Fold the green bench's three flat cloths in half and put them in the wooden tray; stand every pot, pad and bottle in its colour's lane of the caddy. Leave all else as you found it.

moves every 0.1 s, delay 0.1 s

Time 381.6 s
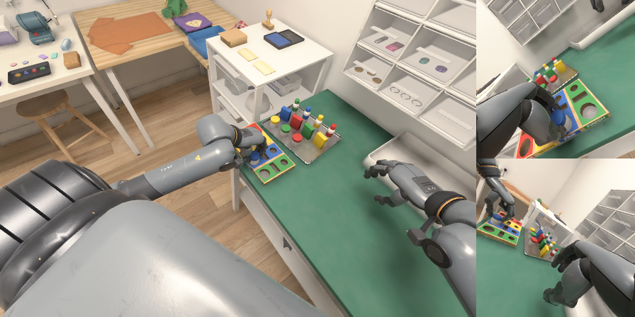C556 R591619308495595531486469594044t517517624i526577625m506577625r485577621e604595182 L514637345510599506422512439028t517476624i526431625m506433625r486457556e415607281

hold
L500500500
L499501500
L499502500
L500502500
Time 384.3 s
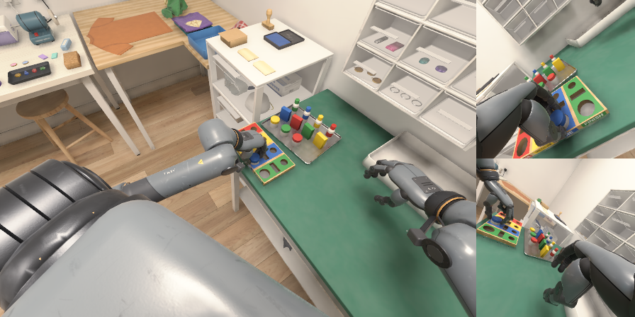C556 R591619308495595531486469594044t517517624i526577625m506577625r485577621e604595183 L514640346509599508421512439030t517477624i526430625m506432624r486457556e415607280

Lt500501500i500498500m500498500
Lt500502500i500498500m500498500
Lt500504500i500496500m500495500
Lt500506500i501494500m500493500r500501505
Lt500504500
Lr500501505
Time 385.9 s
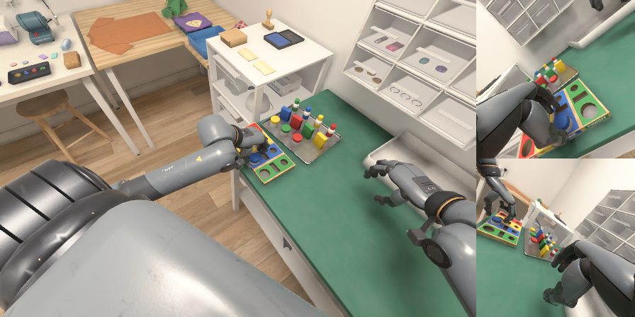C556 R591619308495595531486469594044t517517624i526577625m506577625r485577621e604595183 L514636346509599508421512439045t517484624i526423625m506423625r487460567e415607281

L501495501
L501497501
hold
hold
L504497502501500499500
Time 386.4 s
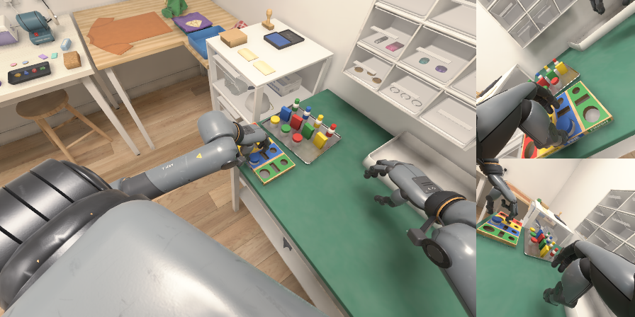C556 R591619308495595531486469594044t517517624i526577625m506577625r485577621e604595182 L515634346509599508421512439045t517484624i526423625m506423625r487460567e416607282

L508495504501500498500
L514494507501500498500
L519494510501500497500
L524496514
L528498516
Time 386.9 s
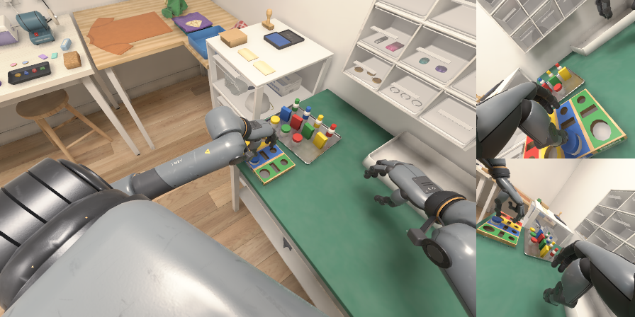C556 R591619308495595531486469594044t517517624i526577625m506577625r485577621e604595183 L523632351513599509422516440045t517484624i526423625m506423625r487460567e423609288

L533500518
L535500520
L535500520
L533500519
L529500516
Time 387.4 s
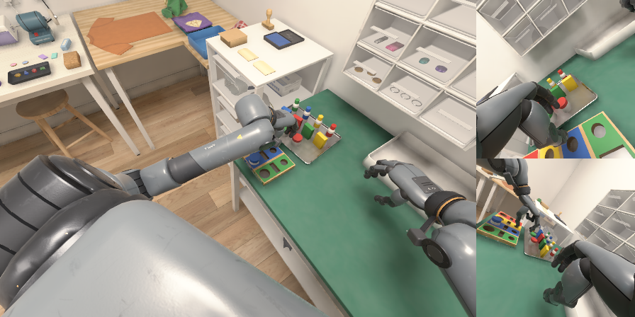C556 R591619308495595531486469594044t517517624i526577625m506577625r485577621e604595182 L542632362512599509422515440045t517484624i526423625m506423625r487460567e440610301

L525500514
L521504512
L517507510
L512510507
L509511505
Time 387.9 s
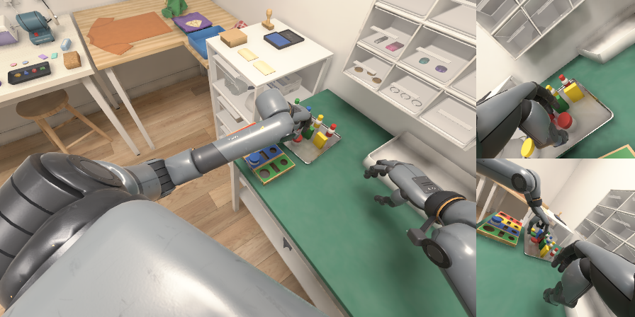C556 R591619308495595531486469594044t517517624i526577625m506577625r485577621e604595182 L553634368513599509422516440045t517484624i526423625m506423625r487460567e451609306

L505511503
L502509501
L500510500
L499510500
L500508500
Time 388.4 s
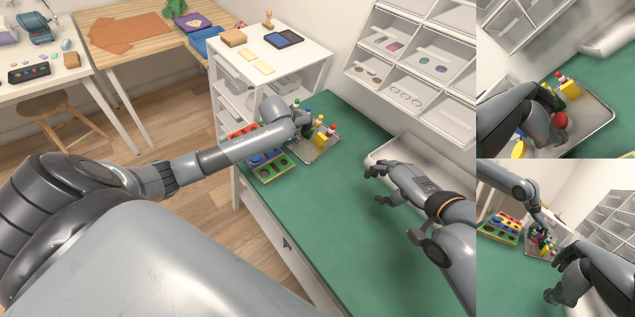C556 R591619308495595531486469594044t517517624i526577625m506577625r485577621e604595182 L554640369513599509422516440045t517484624i526423625m506423625r487460567e452610305

L500505500
hold
L500501500
hold
hold
Lt500496500i500503500m500503500
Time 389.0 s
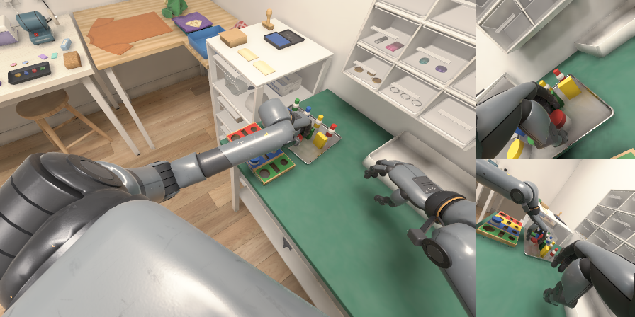C556 R591619308495595531486469594044t517517624i526577625m506577625r485577621e604595182 L554642369513599510422516440045t517484624i526423625m506423625r487460567e452610305

Lt500494500i500505500m500505500
Li500505500m500505500
Lt500495500i500505500m500505500
Lt500495500i500505500m500505500
Lt500495500i500505500m500505500
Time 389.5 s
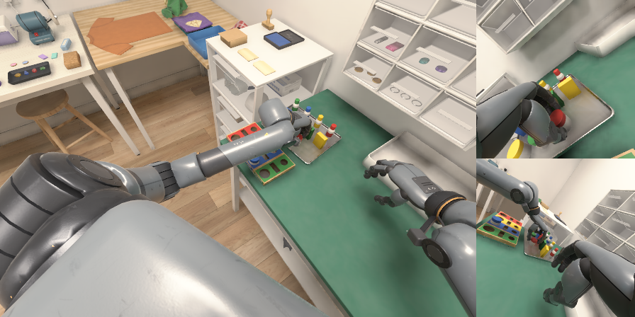C556 R591619308495595531486469594044t517517624i526577625m506577625r485577621e604595182 L554642369513599510422516440032t517478624i526429625m506430625r487460567e452610305

Lt500500499i500501500m500502500
Lt500494498i500503499
Lt501488497i500505498m500503498r500500497
Lt501484497i499507499m500505498
Lt501486497m500506498r500500497
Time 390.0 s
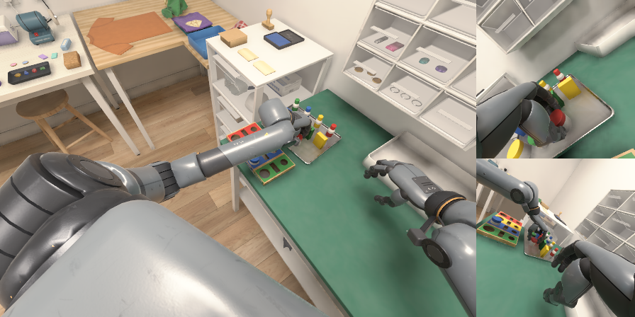C556 R591619308495595531486469594044t517517624i526577625m506577625r485577621e604595182 L554642369513599509422516440029t517476623i526430625m506431624r487459564e452610305

Lr500500497
Li499508498r500500497
Lr500500497
hold
Lr500499497
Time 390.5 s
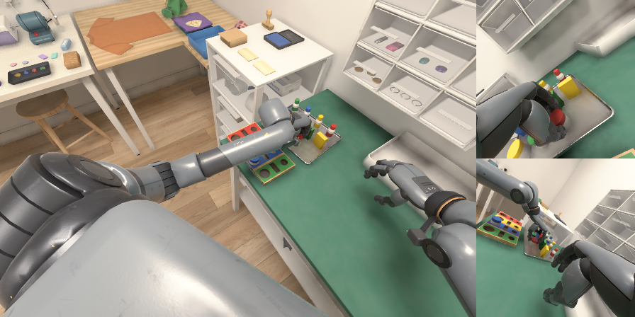C556 R591619308495595531486469594044t517517624i526577625m506577625r485577621e604595182 L554642369513599509422516440028t517475623i526430625m506431624r487459560e452610305

L500497499
L500494499500501500500
L499491500t502487497r500499498
L499489500
L499487500
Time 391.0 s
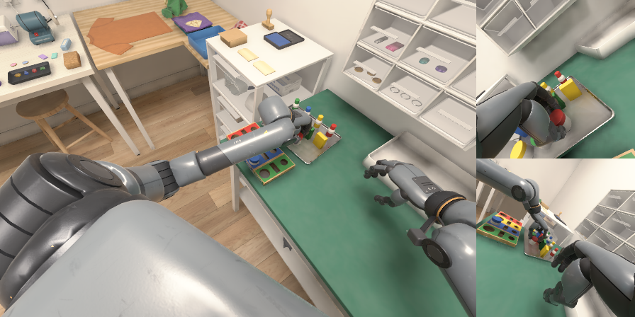C556 R591619308495595531486469594044t517517624i526577625m506577625r485577621e604595182 L554638369513599509421516440028t517475623i526430625m506431624r487458557e452610305

L497485499
L491483497
L485484496500500501500
L482488495
L479492496
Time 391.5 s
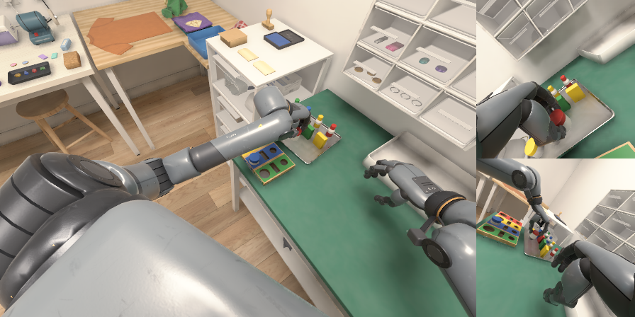C556 R591619308495595531486469594044t517517624i526577625m506577625r485577621e604595182 L548630367512599510421516440028t517476623i526430625m506432624r486458556e447609306

L475495498
L471497500
L468498502
L465498504
L463498505
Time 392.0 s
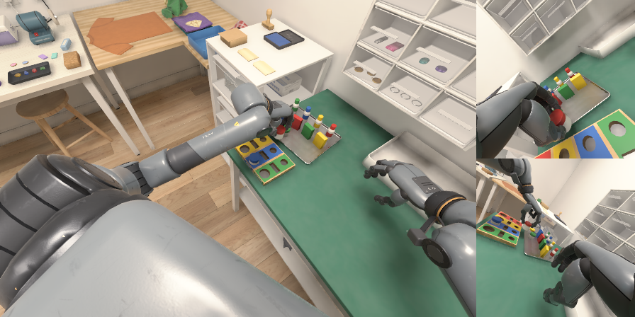C556 R591619308495595531486469594044t517517624i526577625m506577625r485577621e604595182 L532629367512599510421516440028t517476623i526430625m506432624r486458556e433607301

L462499506499500501500
L462500506
L464499505
L468499505
L471500504
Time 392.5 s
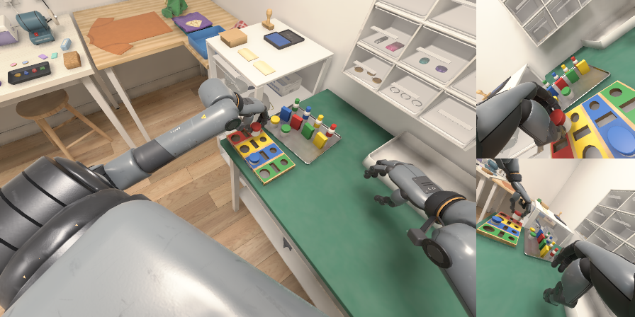C556 R591619308495595531486469594044t517517624i526577625m506577625r485577621e604595182 L512628370512599509421515440028t517476623i526430625m506432624r486458556e419603296

L475501502
L478503501
L481507501500499501500
L484509500
L488509500
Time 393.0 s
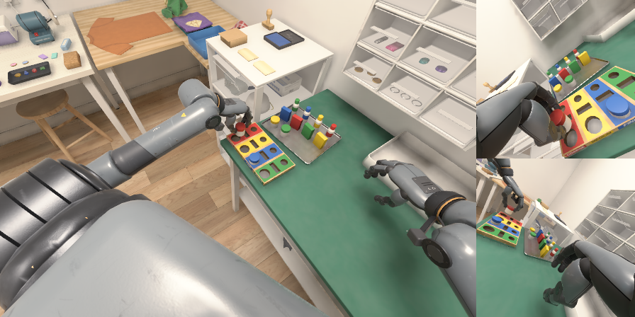C556 R591619308495595531486469594044t517517624i526577625m506577625r485577621e604595182 L500631371511599509422514440028t517476623i526430625m506432624r486458556e412600291

L492509500
L496509500
L498508500
L499506500
L500503500
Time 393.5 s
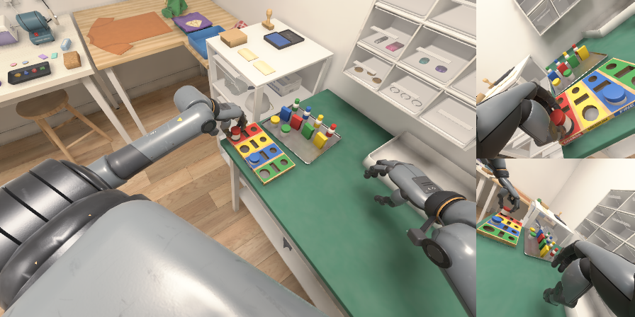C556 R591619308495595531486469594044t517517624i526577625m506577625r485577621e604595182 L498635371511599509422514440028t517476623i526430625m506432624r486458556e411600289

L500501499
hold
L500500500
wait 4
L500501500500500499500
L500502500501500498500
